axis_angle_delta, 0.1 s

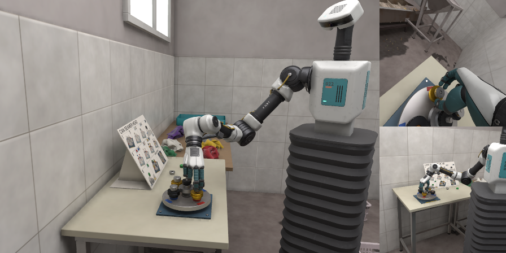R 503 -358 956, -1 -2 -100, 79 61 -2, 33, tips 15 23 125, 24 71 125, 7 71 125, -10 40 65, -21 39 59. Base. Camera 1339 199 1379, -80 -57 -20, -58 81 2

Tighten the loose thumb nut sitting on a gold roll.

position: 0.1 0.0 -0.2; rotation: 0.03 0.01 1.00 27.0; gripper: 2.3; thumb: 0.0 0.6 0.0; index: 0.0 -0.3 0.0; middle: 0.0 -0.4 0.0; ring: 0.0 0.0 0.1; little: 0.1 0.0 0.2
base: 0.0 0.0 0.0
